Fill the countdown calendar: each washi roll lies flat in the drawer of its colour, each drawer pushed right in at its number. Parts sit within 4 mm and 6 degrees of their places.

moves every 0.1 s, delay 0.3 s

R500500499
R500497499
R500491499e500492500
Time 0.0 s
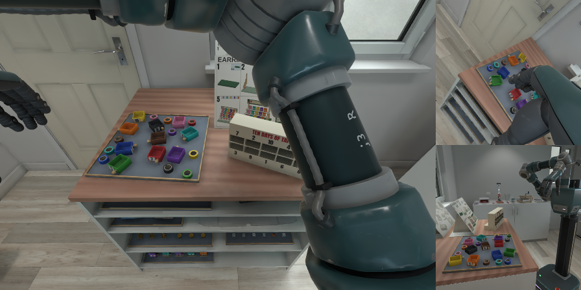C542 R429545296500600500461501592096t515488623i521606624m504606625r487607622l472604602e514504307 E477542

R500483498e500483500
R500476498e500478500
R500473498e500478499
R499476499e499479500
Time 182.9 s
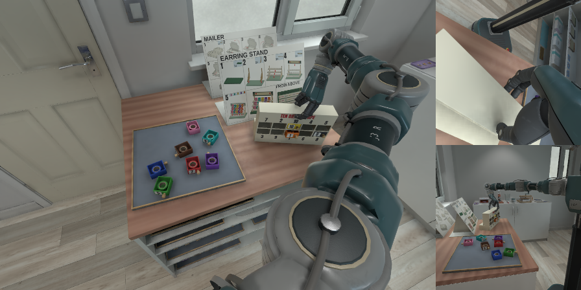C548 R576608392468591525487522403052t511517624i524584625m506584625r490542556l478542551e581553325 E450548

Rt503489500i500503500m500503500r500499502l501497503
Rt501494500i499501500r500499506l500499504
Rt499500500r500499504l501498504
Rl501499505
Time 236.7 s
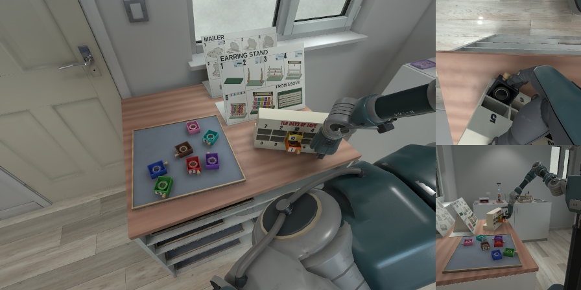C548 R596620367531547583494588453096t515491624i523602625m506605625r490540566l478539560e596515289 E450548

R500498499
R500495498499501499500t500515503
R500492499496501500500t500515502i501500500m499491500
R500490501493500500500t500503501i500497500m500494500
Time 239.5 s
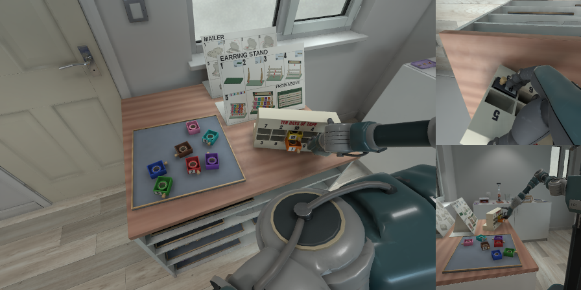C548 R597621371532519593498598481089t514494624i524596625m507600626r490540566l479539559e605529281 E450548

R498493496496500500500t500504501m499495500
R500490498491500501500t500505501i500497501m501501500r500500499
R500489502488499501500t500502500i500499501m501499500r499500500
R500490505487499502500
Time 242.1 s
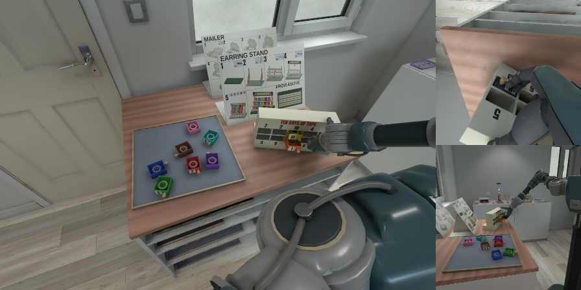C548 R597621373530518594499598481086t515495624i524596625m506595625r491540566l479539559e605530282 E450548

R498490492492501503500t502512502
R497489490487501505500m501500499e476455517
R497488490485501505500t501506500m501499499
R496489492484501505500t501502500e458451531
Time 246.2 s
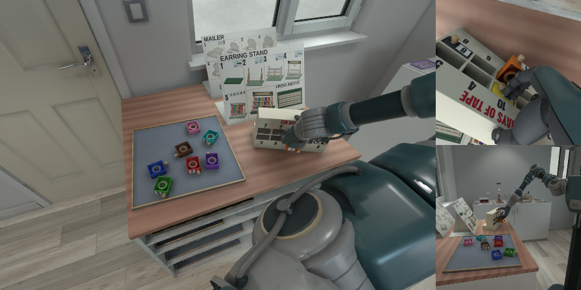C548 R570617376510527596498596473053t514511624i524578625m507579625r490540566l479539559e596519294 E450548

R499501502i501506500m500503501
R499499500500501500500i500506500m499503501
R499496497497501501500t502518498m499503501
R499492494494500501500
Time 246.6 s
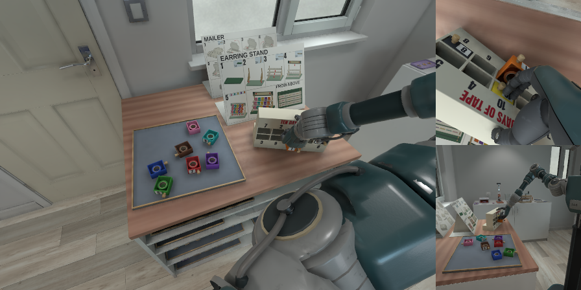C548 R570616376510527596498596473053t515512624i524580625m507580625r490540566l479539559e596519294 E450548

R499490492490500501500i500499500m499500500
R498490491486500501500t502512498i500498500m500499499e465460515
R498491493484500501500t501507498i500498500e458461519
R498491497486500501500t501503499e461469518
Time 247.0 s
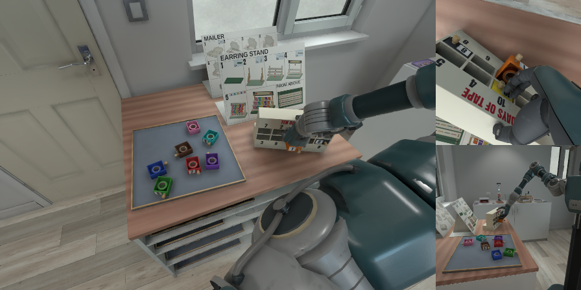C548 R570614374510534594496594467050t515519624i524584625m506583626r490540566l479539559e594514292 E450548

R499491499488500501500t499493501i500499500e475483511
R499492497488500501500t499487502
R499493494486498501500t499487501
R501496492486493500500
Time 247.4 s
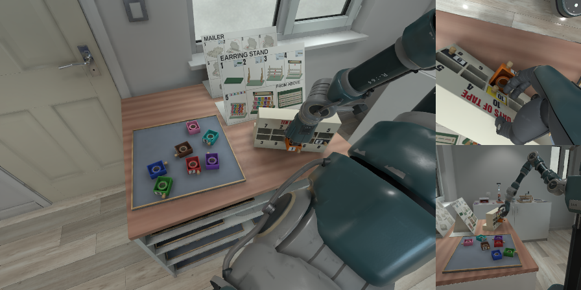C548 R570611371510553585495585448041t517527622i524583625m506582625r490540566l479539559e579499298 E450548

R503499491488488498500t499496500
R504502491490486496500
R505503491492485495500
R505504491493484494500
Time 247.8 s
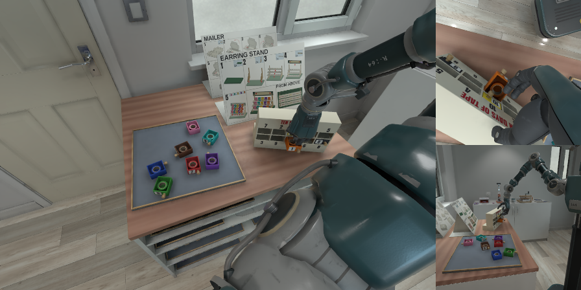C548 R570609369504568573499574432054t515513624i524582625m506582625r490540566l479539559e582500296 E450548

R506504491493484494500
R505504492493484493500
R505504493494484493500
R505505493494484492500
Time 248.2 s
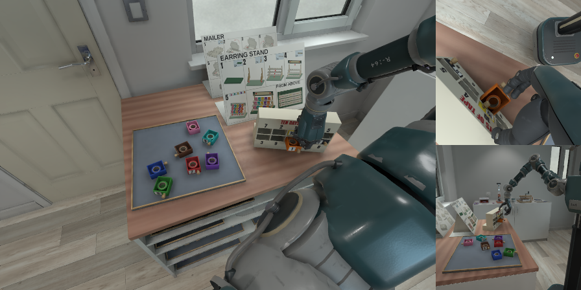C548 R572611365494576565520564426055t515512624i524582625m506582625r490540566l479539559e584502295 E450548

R505506492495484492500
R504506493495484492500
R505507494496484491500
R504508496497484491500
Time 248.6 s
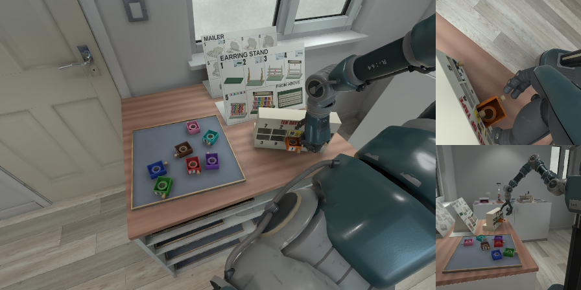C548 R575614362488583555544554428055t515512624i524582625m506582625r490540566l479539559e584503296 E450548

R504509498497484491500
R503509501497484490500
R502509503498484490500
R500509504499484490500
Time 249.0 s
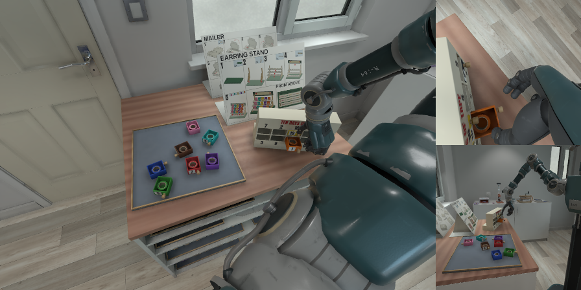C548 R577617359486587547566544439055t515512624i524582625m506582625r490540566l479539559e581502299 E450548

R499509506500484490500e496509514
R499508508501485490500
R499507509501485491500
R499505507501487492500
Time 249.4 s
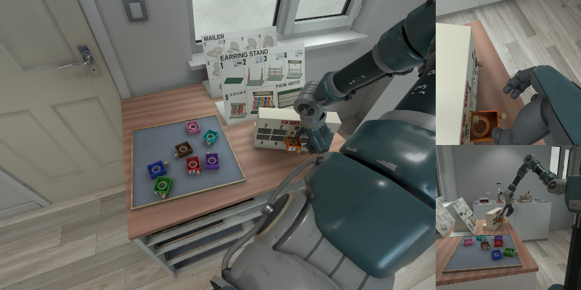C548 R578621361488590542584531456055t515512624i524582625m506582625r490540566l479539559e578503305 E450548

R498503505501491494500
R499501502501495496500
hold
hold
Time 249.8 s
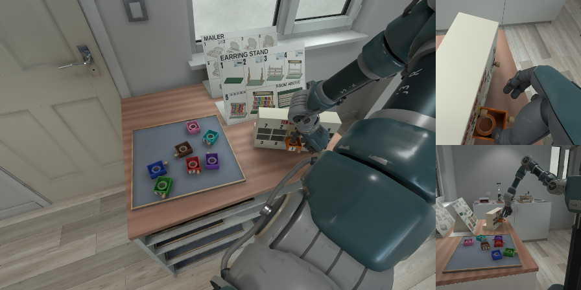C548 R578624364491591540594521474055t515512624i524582625m506582625r490540566l479539559e576506310 E450548

R502505503500499500500
R504510507500498501500
R505512507500498501500
R504511505
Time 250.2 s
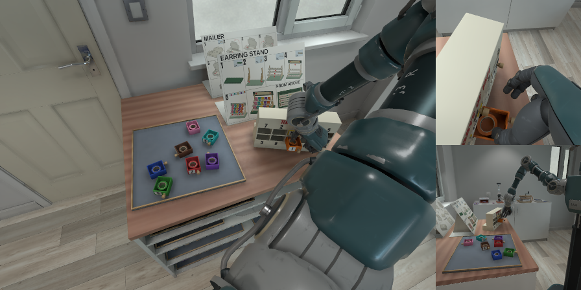C548 R578624365492591541596519477055t515512624i524582625m506582625r490540566l479539559e576507311 E450548

R504511503
R504511502
R503507500
R502504497
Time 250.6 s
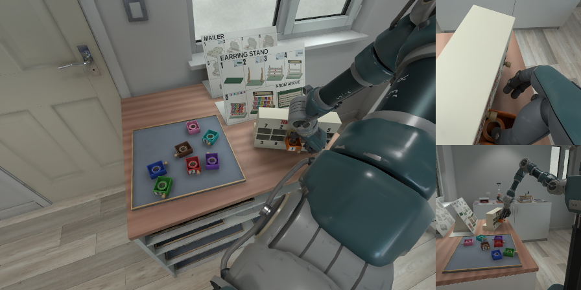C548 R580630368490591540596520479055t515512624i524582625m506582625r490540566l479539559e577511313 E450548

R502501495
R502500494
hold
R499497498
